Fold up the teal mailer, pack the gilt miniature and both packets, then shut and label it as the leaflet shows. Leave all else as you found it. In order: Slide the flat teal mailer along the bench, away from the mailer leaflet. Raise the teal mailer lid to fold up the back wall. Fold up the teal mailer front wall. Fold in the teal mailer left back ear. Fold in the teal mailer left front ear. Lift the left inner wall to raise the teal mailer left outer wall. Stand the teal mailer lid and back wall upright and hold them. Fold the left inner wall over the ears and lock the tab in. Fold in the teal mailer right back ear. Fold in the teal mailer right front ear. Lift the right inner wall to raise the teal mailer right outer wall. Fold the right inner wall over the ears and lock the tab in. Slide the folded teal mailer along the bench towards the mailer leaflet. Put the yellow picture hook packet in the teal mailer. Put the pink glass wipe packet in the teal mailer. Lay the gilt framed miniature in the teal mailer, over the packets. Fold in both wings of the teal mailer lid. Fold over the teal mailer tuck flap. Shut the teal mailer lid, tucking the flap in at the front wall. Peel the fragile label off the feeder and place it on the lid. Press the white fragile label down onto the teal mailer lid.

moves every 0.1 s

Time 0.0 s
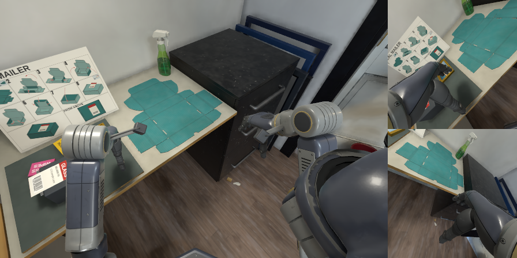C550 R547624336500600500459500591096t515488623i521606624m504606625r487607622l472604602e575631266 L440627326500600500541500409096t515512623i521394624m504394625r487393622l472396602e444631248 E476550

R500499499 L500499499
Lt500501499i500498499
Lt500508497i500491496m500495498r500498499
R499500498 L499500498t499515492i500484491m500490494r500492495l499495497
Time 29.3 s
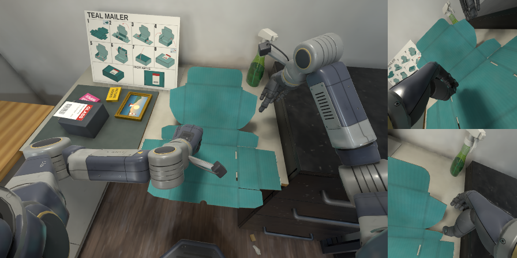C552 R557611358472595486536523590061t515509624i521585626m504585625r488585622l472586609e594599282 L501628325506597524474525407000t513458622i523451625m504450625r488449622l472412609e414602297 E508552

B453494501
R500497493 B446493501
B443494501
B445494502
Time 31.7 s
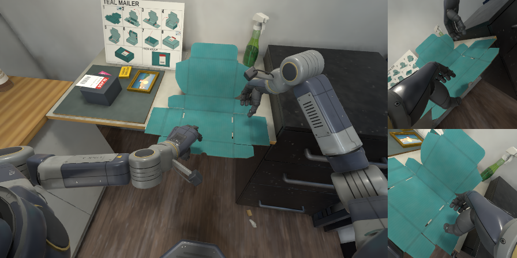C552 R545618361486598487482510598044t515517624i521576626m504575625r488575622l472575609e592603283 L498633329518593531455536418060t514492624i523417628m504417626r487419622l472412609e398596288 E508552

R479512502506474498500t500504500i500494500m500495500r500495500l500495500e498501501 L495508503505511497500i498497498m500498499
R479514501506474497500t500504500i500494500m500495500r500494500l500495500 L495509504505511497500i499499499
R479516501506474497500t500504500i500494500m500495500r500494500l500495500 L495511504504511497500t501499500
R478520502506473498500t500505500i500494500m500495500r500494500l500495500 L495514504504511497500i499501499
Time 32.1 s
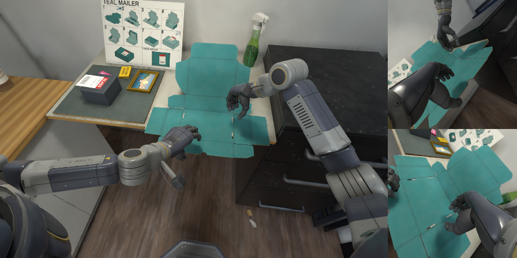C552 R536625362495600492445504584033t515521624i521569626m504569625r488568622l472569609e590604284 L497637331527590534444543429064t514493624i521414626m504415625r487414622l472412609e391592281 E508552

R477525502506474498500t500505500i500494500m500495500r500494500l500495500 L496518504503510497500
R478533501506477498500t500505500i500494500m500495500r500494500l501495500 L498521503502506498500
R481539501505480498500t500505500i500494500m500495500r500494500l501495500 L500520503501503499500
R490531499503488499500t500505500i500494500m500495500r500494500l500495500 L501513506
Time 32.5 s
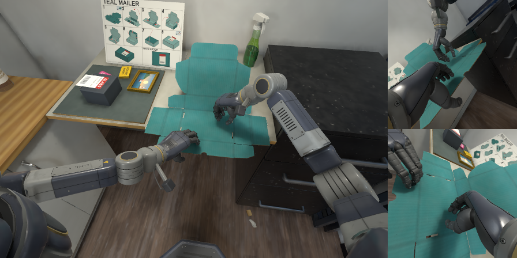C552 R526639364500600499419501559021t515527625i521561626m504563625r488561622l473563609e585607285 L496646333533588533438547437063t515492624i521415625m504415625r487414622l472412609e390597275 E508552

R499518497t500505500i500493500m500495500r500494500l500495500 L502504511
R504511497t500505500i500493500m500495500r500494500l500495500e502503496 L503500514
R505514496t500506500i500493499m500495500r500494500l500495500 L503500513
R505515496t500507500i500492499m500495500l500495500 L502500508
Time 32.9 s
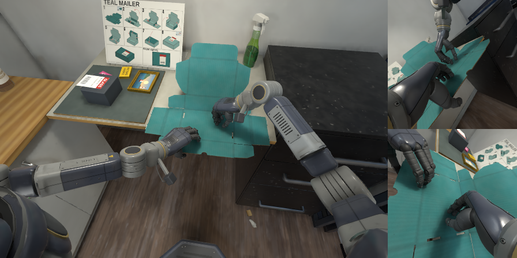C552 R526643364498600502418498557011t516531625i521558627m504557625r488554622l472557609e585609285 L497647339533588533438547437063t515492624i521415625m504415625r487414622l472412609e392596279 E508552

R504516497t499507500m500495500l500496500 L501500503
Rt499508499m500495500
Rt499507500
Rt499507500 Lt500499500
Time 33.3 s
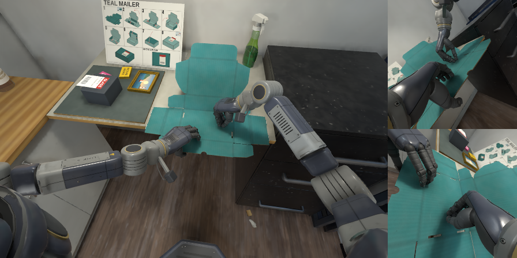C552 R527643364499600501418499557000t516537625i521550626m504551626r488551622l472553609e584608286 L496647340533588534438547437063t515493624i521415625m504415625r487414622l472412609e392596281 E508552

Rt499503499
Rt500511496i499495498m500498499 L500500503
Rt500515494i499493497m500497498 L500501504t500498501
Rt503534483i498484492m501492495
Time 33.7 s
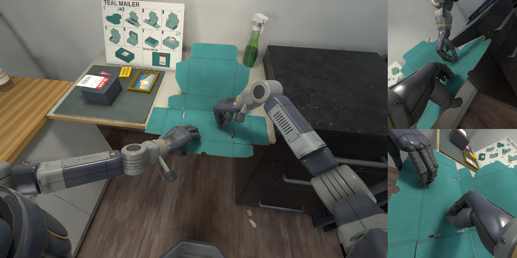C552 R527643364500600500418500557000t516538625i521549625m504549625r488551622l472553609e585608286 L496647341533588534438547437063t516493624i521415625m504415625r487414622l472412609e392596281 E508552

Rt503533484
Lt499498500
R499514499m500496498 Lt499498500
L499496502
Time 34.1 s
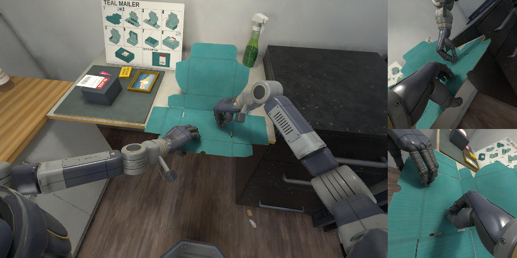C552 R527643364500600500418500557000t515542624i522549625m505547623r488551622l472553609e585608286 L496647341533588534438547437062t515492625i521415625m504415625r487414622l472412609e392596281 E508552

L498483503498500502500e497470520
L498473506496500504500
L501470513494498506500
L504472519492496507500t498496499
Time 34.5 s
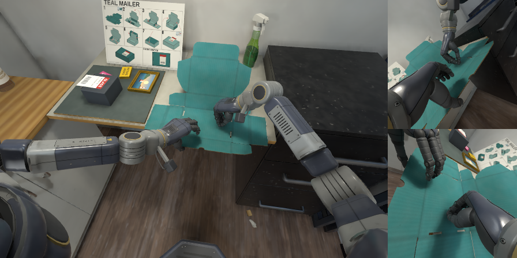C552 R527643364499600501418499557000t515543623i522549625m505547623r488551622l472553609e585608285 L496638343528591529437540434066t516495625i521415625m504415625r487414622l472412609e392579292 E508552

L506476525491495509500
R501514497499500499500 L506482530490495510500t498492499
L506490534490495509500t498492500
L506498536492495507500t498491500
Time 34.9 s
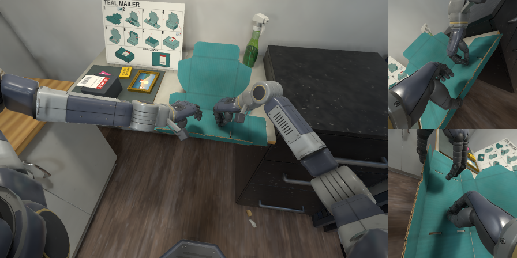C552 R526643365499600501418499557000t515543623i522549625m505547623r488551622l472553609e585608285 L497632352516597518438524426065t516495624i521415625m504415625r487414622l472412609e407549308 E508552

L505505535494496505500e545467517
L504509531497497503500t497490500e536482513
L502507519e519495507
Lt498490500e504501502
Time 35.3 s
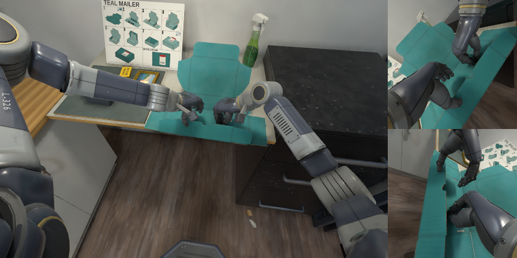C552 R526643364499600502418498557000t515543623i522549625m505547623r488551622l472553609e584609285 L499634365509599511440514421064t515493624i521415625m504415625r487414622l472412609e422539313 E508552

hold
hold
L498495488502501499500t498492500
L496489474503502498500
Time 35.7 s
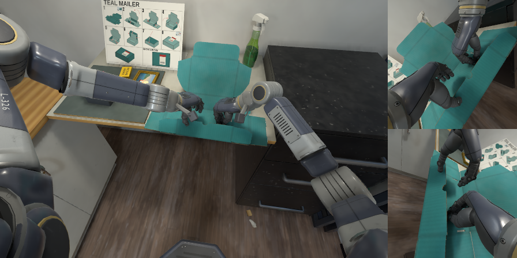C552 R526643364499600502418498557000t515543623i522549625m505547623r488551622l472553609e584609285 L498633363509599512440515421059t514489624i521415625m504415625r487414622l472412609e419540312 E508552

L495485470505503496500
L496484473506504495500t500497500
L498490484504503497500t500499500e472523487
Lt500501500e482528493
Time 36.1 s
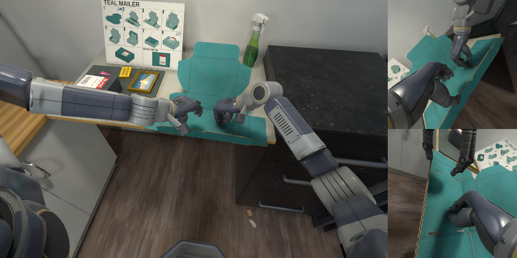C552 R526643364499600502418498557000t515543623i522549625m505547623r488551622l472553609e585609285 L497627353515597518438524425056t514485624i521415625m504415625r487414622l472412609e405548306 E508552

Lt501504500e487532495
L500501501t501504500e488532494
Lt501504500e490534493
Lt501503500e490538491
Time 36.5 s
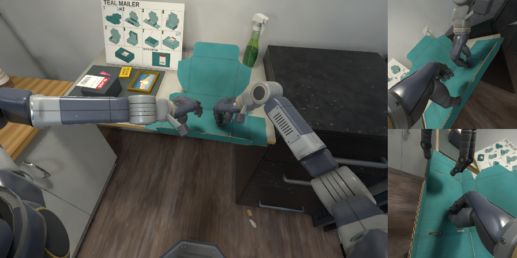C552 R526643364499600502418498557000t515543623i522549625m505547623r488551622l472553609e585609285 L497627352515597518438524426060t515490624i521415625m504415625r487414622l472412609e400562303 E508552

Lt500503500e493541490
Le497540490
Le499540489
Le503542488
